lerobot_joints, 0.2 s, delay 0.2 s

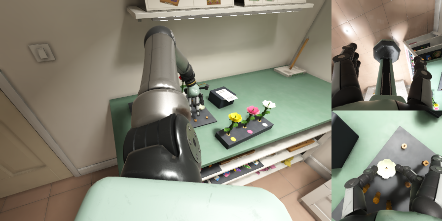R joints -28 109 -88 66 -1 55 21, -99 -795 37, -45 21 -87, 41 91 1, 40, tips 0 -30 145, 23 97 134, 0 27 147, -23 97 134. L joints 137 13 -114 99 -71 43 -96, 484 33 294, 0 0 -100, 0 -100 0, 126, tips 0 76 145, 23 -74 147, 0 -74 147, -23 -74 147. Torso joints 629. Base. Head -86 41. Camera 59 -88 605, 5 -75 -65, -100 -7 0
{"right_j1.pos": -28.1, "right_j2.pos": 108.9, "right_j3.pos": -88.3, "right_j4.pos": 65.9, "right_j5.pos": -1.1, "right_j6.pos": 55.2, "right_j7.pos": 21.1, "right_grip.pos": 31, "right_thumb_x.pos": 0.0, "right_thumb_y.pos": -30.2, "right_thumb_z.pos": 144.9, "right_index_x.pos": 23.0, "right_index_y.pos": 97.3, "right_index_z.pos": 133.6, "right_middle_x.pos": 0.0, "right_middle_y.pos": 27.1, "right_middle_z.pos": 146.6, "right_ring_x.pos": -23.0, "right_ring_y.pos": 97.2, "right_ring_z.pos": 133.7, "left_j1.pos": 137.2, "left_j2.pos": 12.6, "left_j3.pos": -114.1, "left_j4.pos": 98.7, "left_j5.pos": -70.7, "left_j6.pos": 43.5, "left_j7.pos": -96.3, "left_grip.pos": 100, "left_thumb_x.pos": 0.0, "left_thumb_y.pos": 75.7, "left_thumb_z.pos": 144.9, "left_index_x.pos": 23.0, "left_index_y.pos": -74.0, "left_index_z.pos": 146.6, "left_middle_x.pos": 0.0, "left_middle_y.pos": -74.0, "left_middle_z.pos": 146.6, "left_ring_x.pos": -23.0, "left_ring_y.pos": -74.0, "left_ring_z.pos": 146.6, "t1.pos": 629.5, "forward.pos": 0.0, "left.pos": 0.0, "turn_left.pos": 0.0, "pan.pos": -85.8, "tilt.pos": 40.7}

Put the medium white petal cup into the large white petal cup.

{"right_j1.pos": -27.7, "right_j2.pos": 109.4, "right_j3.pos": -88.8, "right_j4.pos": 66.2, "right_j5.pos": -0.9, "right_j6.pos": 55.3, "right_j7.pos": 21.1, "right_grip.pos": 19, "right_thumb_x.pos": 0.0, "right_thumb_y.pos": -25.1, "right_thumb_z.pos": 144.1, "right_index_x.pos": 23.0, "right_index_y.pos": 93.1, "right_index_z.pos": 137.4, "right_middle_x.pos": 0.0, "right_middle_y.pos": 20.5, "right_middle_z.pos": 145.1, "right_ring_x.pos": -23.0, "right_ring_y.pos": 91.3, "right_ring_z.pos": 137.7, "left_j1.pos": 137.2, "left_j2.pos": 12.6, "left_j3.pos": -114.1, "left_j4.pos": 98.8, "left_j5.pos": -70.7, "left_j6.pos": 43.5, "left_j7.pos": -96.3, "left_grip.pos": 100, "left_thumb_x.pos": 0.0, "left_thumb_y.pos": 75.7, "left_thumb_z.pos": 144.9, "left_index_x.pos": 23.0, "left_index_y.pos": -74.0, "left_index_z.pos": 146.6, "left_middle_x.pos": 0.0, "left_middle_y.pos": -74.0, "left_middle_z.pos": 146.6, "left_ring_x.pos": -23.0, "left_ring_y.pos": -74.0, "left_ring_z.pos": 146.6, "t1.pos": 629.5, "forward.pos": 0.1, "left.pos": 0.1, "turn_left.pos": 0.0, "pan.pos": -85.8, "tilt.pos": 40.7}
